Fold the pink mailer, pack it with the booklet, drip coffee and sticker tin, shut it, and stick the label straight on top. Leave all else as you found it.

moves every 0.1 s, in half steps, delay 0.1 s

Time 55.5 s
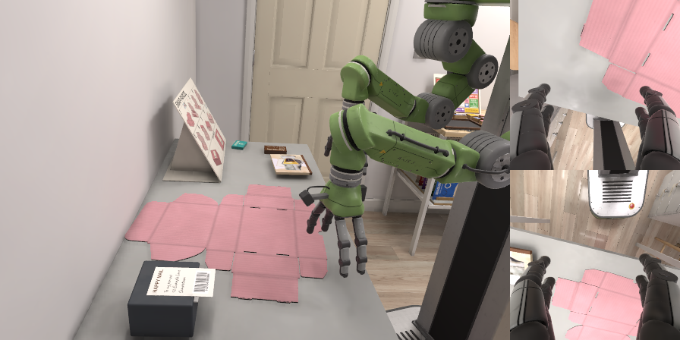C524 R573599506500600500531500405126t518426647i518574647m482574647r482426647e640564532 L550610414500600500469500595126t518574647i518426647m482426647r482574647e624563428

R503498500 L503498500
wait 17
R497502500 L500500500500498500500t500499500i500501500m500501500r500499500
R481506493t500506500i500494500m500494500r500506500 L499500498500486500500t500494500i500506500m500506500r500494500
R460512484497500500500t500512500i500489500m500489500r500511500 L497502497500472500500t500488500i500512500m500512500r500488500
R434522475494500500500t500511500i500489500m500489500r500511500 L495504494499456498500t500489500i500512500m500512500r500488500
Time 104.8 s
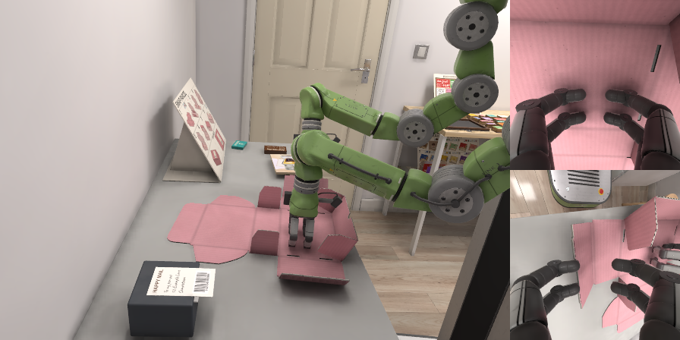C524 R549618514496592461493461408039t518475628i518530630m482530630r482472628e622573513 L538635454499600501493501400024t518520630i518480631m482480631r482521631e608580421

R496508456513498497500t500496503r500501504 Lt500501502
R496516456516498497500t500495503 Lm500498501
R496522459516498497500t500494504r500499505 Lm500498501
R496512474517498496500t501493504r500496505
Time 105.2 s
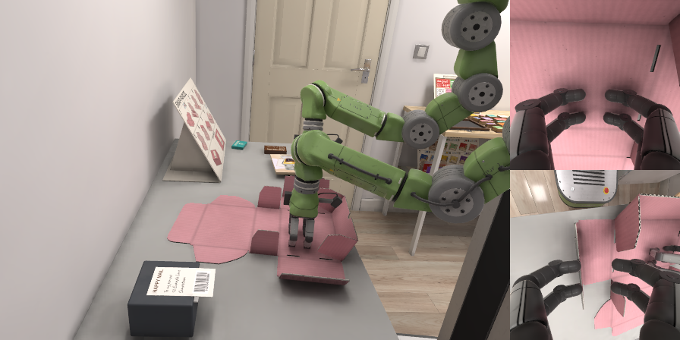C524 R548617505498596473493473404039t518475628i518530630m482530630r482477628e623574510 L538635453499600501493501400024t518520630i518480631m482479631r482520631e608580421

R499486498521500497500r500491506
R500474518t500496501i500504503m500504503r500484508
R500482531494500500500t499494506i500509510m500509510r500480512 Lm500499501
R499494530486500499500t499490512i500510513m500510513r500485512 Lt500503502
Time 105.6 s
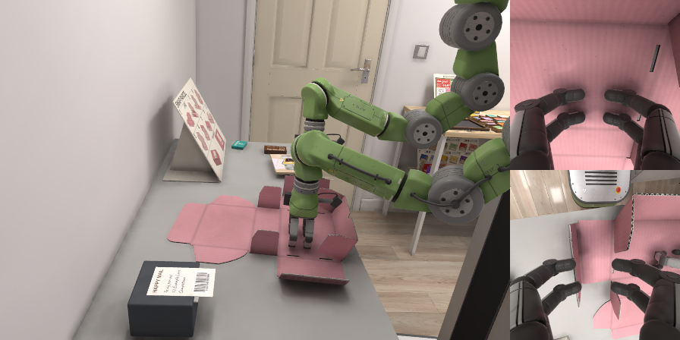C524 R549615506499599483493483402049t519467632i518532632m482532632r482467635e623572510 L538635453499600501493501400024t518519630i518479631m482479631r482520631e608580421

R497498515t500493510i500508510m500508510r500494507 Lm500500501
Rt500496506 Lr500504503
Rt500498502r500503500
Rt500499500 Li500487507
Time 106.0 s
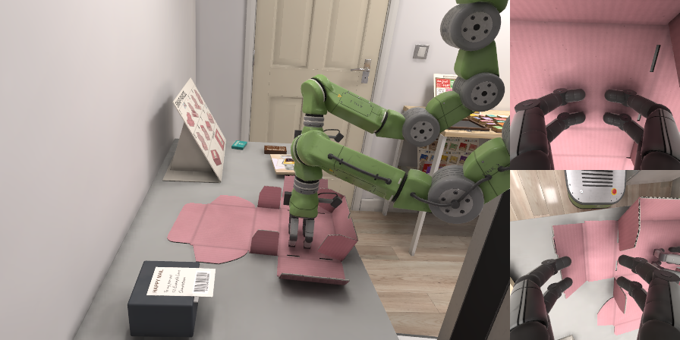C524 R549614509499598478492478403067t518459645i518542644m482542644r482457644e623571510 L538635453499600501493501400024t518520630i518480631m482479631r482520631e608580421

Rt500501499
R497502500t500500499
R494504500
R492504499
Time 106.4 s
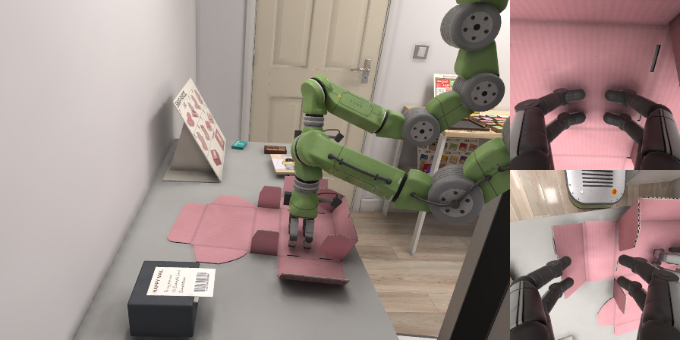C524 R549614509499598478492478403067t518458644i518542644m482542644r482458644e622572510 L538635453499600501493501400024t518520630i518480630m482479631r482520631e608580421

Lm500500501
R497502500
hold
hold
R500502521487500500500
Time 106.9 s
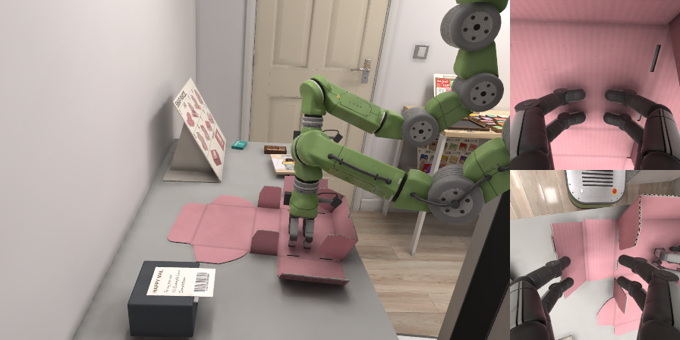C524 R548614509499598478492478403068t518458644i518542644m482542644r482458644e622572510 L538635453499600501493501400024t518520630i518480630m482479631r482520631e608580421

R500504552469500500500 Lt499503501i500487507m500501500r500504502
R501520557464500501500
R501542538476500502500
R500552516490500501500 Lt500502502i500487507
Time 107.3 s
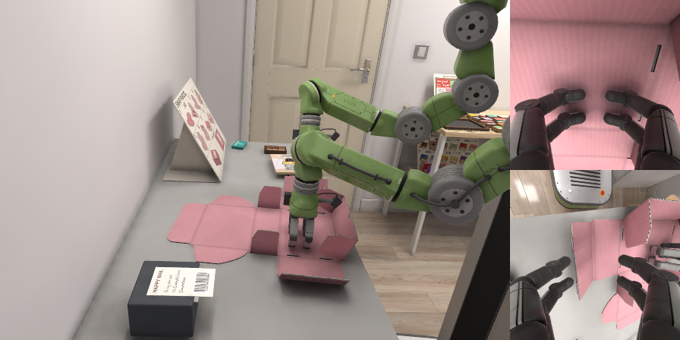C524 R549619518498591458493458410068t518458644i518542644m482542644r482458644e620573515 L538635454499600501493501400024t518521629i518480630m482480630r482521630e608580421

R498546501497500500500 Lr500503503
R499534483 Lm500500501
R496524461
R495516451 Li500487508r500503504
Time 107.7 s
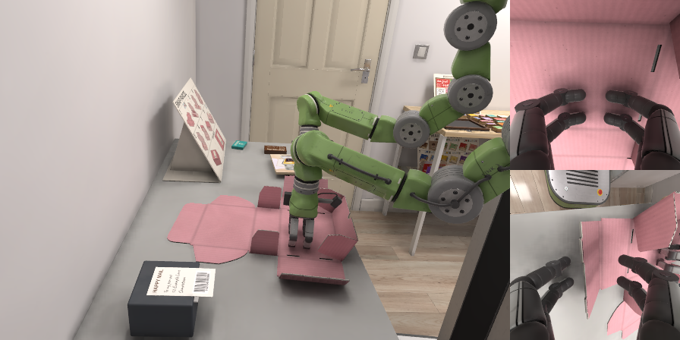C524 R549626515498590456493456410068t518458644i518542644m482542644r482458644e621575514 L538635454499600501492501400024t518521630i518480630m482480630r482521630e608580421

R495508454 Lt500501502
R497504463 Li500486508
R497502469 Lr500502504
R498494476 Lt501501502m500500501
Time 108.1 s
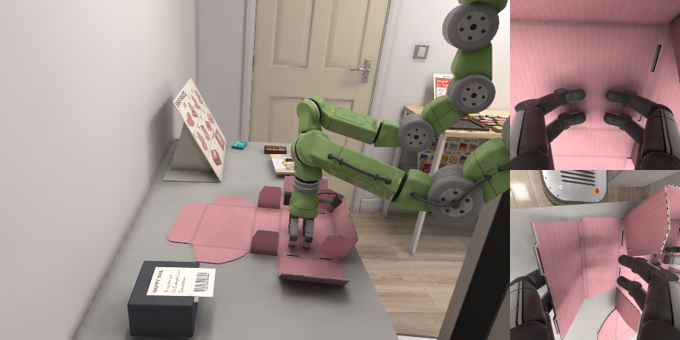C524 R548627507498590457493457410068t518458644i518542644m482542644r482458644e622577513 L538635453499600501493501400024t518520630i518480630m482480630r482520630e608580421

R497480484
R497468487
R497460484t500502501 Lt500501502
R496458477
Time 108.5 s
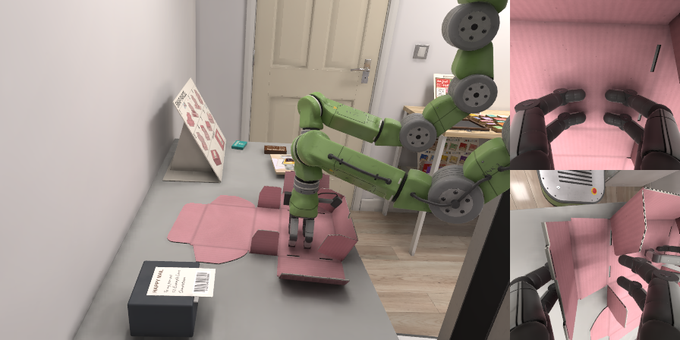C524 R548621504497590457493457410070t518456644i518542644m482542644r482456644e623576512 L538635453499600501493501400024t519520630i518480630m482480630r482520630e608580421

R495458473r500503500
R496460467t500503500r500503499
R496464461r500504499 Lr500503504
R495470457502500499500t500503499
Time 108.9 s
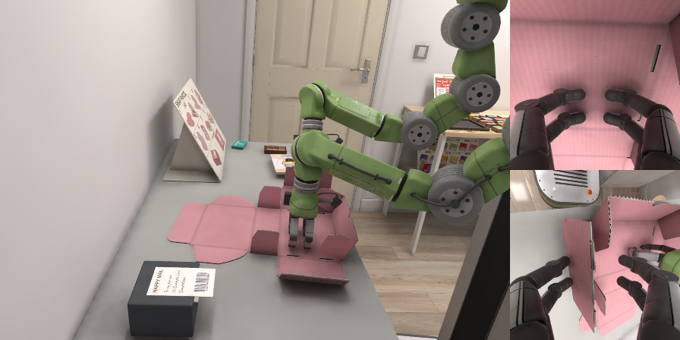C524 R547612497497590457493457410069t518457644i518542644m482542644r482457644e622574511 L538635453499600501493501400024t519520630i518480630m482480631r482520630e608580421

R495476454506500500500t500503499
R495482451507500499500 Lt500501502
R494490450507500499500
R494496453509500498500
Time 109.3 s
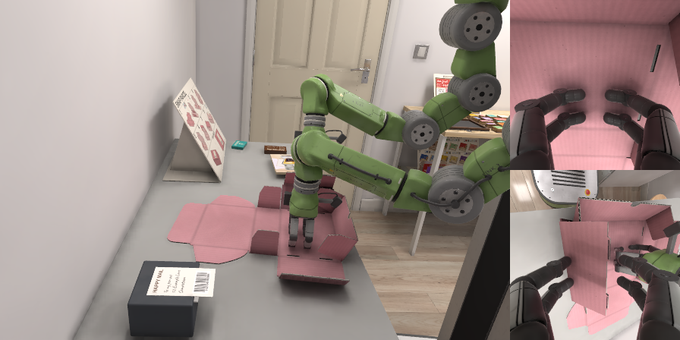C524 R546608487497593462493462408066t518460643i518542644m482542644r482458643e621573508 L538635453499600501493501400024t519520630i518480630m482480631r482520631e608580421

R495500454509500498500t500499501r500502501 Li500487508m500501501
R497502490506500500500e500492497 Le507508496
R499500548t500498500
R503490587
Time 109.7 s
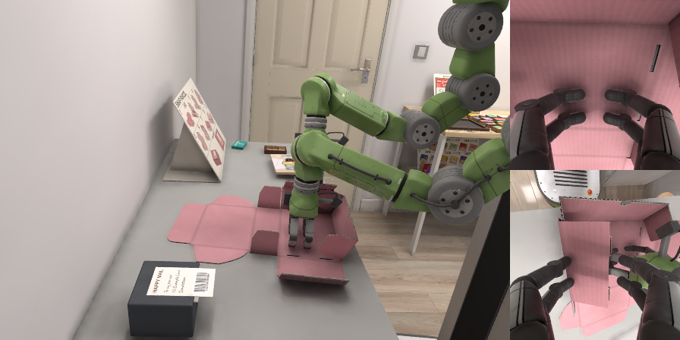C524 R546608486498594467493467406067t518459644i518542644m482542644r482459644e621572508 L538635453499600501493501400024t519519630i518479631m482480631r482520631e608580421

R502476595r500501500
R501462594r500499500
R501456591t500501499i500500499m500500499r500499499e493446519 Le507508496
R493464566504498499500t500505494i500494492m500494492r500504492e490452513 Lr500504503e507510496
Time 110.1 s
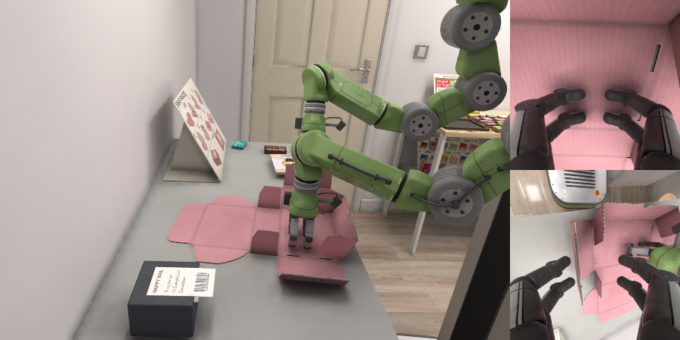C524 R548600506497594466493466406068t518458644i518542644m482542644r482459644e621564512 L538635453499600501493501400024t519520630i518479631m482480631r482520631e608581421

R478480524508500503500t500510489i500489487m500489487r500510487e484480506 Lt499502502
R455486494516500510500t500511489i500489489m500489489r500511489e479498494
R438484479523500515500t500509493i500490494m500490494r500510494 Le506500498
R439484478520502514500i500491498m500490498r500509498 Lt500502502m500499500
